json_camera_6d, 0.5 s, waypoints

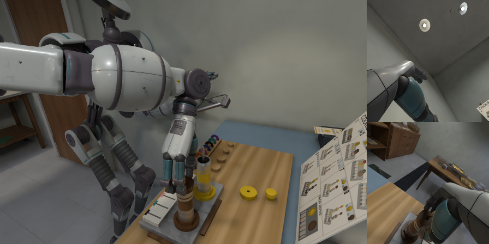R 0 152 544, 5 92 39, -43 38 -82, 43, tips 22 25 153, 34 88 155, 9 88 154. L 160 -169 1094, 87 17 -47, 8 88 48, 119, tips 21 14 152, 30 -130 154, 6 -130 154. Base. Camera 543, -5 -91 -40
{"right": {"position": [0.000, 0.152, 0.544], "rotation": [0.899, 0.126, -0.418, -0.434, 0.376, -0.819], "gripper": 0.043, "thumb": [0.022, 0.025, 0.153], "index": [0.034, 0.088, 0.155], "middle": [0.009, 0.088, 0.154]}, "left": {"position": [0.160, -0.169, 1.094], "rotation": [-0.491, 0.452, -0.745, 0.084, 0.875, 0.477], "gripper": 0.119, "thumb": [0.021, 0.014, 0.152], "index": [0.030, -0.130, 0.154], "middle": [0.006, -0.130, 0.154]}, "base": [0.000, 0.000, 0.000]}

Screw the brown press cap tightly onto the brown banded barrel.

{"right": {"position": [0.000, 0.152, 0.544], "rotation": [0.903, 0.123, -0.411, -0.426, 0.377, -0.823], "gripper": 0.046, "thumb": [0.022, 0.024, 0.153], "index": [0.034, 0.090, 0.154], "middle": [0.009, 0.089, 0.154]}, "left": {"position": [0.160, -0.169, 1.094], "rotation": [-0.491, 0.453, -0.744, 0.084, 0.875, 0.477], "gripper": 0.119, "thumb": [0.021, 0.013, 0.152], "index": [0.030, -0.130, 0.154], "middle": [0.006, -0.130, 0.154]}, "base": [0.000, 0.000, 0.000]}
